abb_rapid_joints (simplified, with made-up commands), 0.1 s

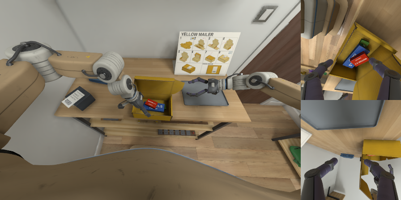R joints 65 45 -82 67 -36 36 -54, 503 -204 120, 22 83 -51, -97 20 -10, 67, tips 0 -42 146, 0 42 146. L joints 82 19 -94 112 -70 -21 30, 351 58 110, 17 -29 -94, 85 52 0, 92, tips 0 55 146, 0 -54 146. Torso joints 545. Base. Head 5 57. Camera 89 2 600, 53 5 -84, 8 -100 0
T_ROB_R: MoveAbsJ [64.6,45.3,-82.2,67.0,-36.0,36.2,-54.4], v10, fine, tool0;
T_ROB_R: g_MoveTo 67.3;
T_ROB_R: Set_thumb [0.0,-42.4,146.0];
T_ROB_R: Set_index [0.0,41.5,146.4];
T_ROB_L: MoveAbsJ [82.1,18.8,-93.6,112.1,-69.8,-20.6,29.9], v10, fine, tool0;
T_ROB_L: g_MoveTo 92.4;
T_ROB_L: Set_thumb [0.0,54.9,146.0];
T_ROB_L: Set_index [0.0,-54.1,146.5];
Set_torso [545.0];
Set_base [0.0,0.0,0.0];
Set_head [4.9,57.4];

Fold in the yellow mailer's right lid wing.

T_ROB_R: MoveAbsJ [64.9,36.1,-82.6,56.2,-33.1,37.6,-55.2], v500, fine, tool0;
T_ROB_R: g_MoveTo 67.7;
T_ROB_R: Set_thumb [0.0,-42.9,145.9];
T_ROB_R: Set_index [0.0,41.9,146.4];
T_ROB_L: MoveAbsJ [79.9,14.3,-95.5,98.7,-65.1,-19.6,20.9], v600, fine, tool0;
T_ROB_L: g_MoveTo 92.3;
T_ROB_L: Set_thumb [0.0,54.8,146.0];
T_ROB_L: Set_index [0.0,-54.3,146.7];
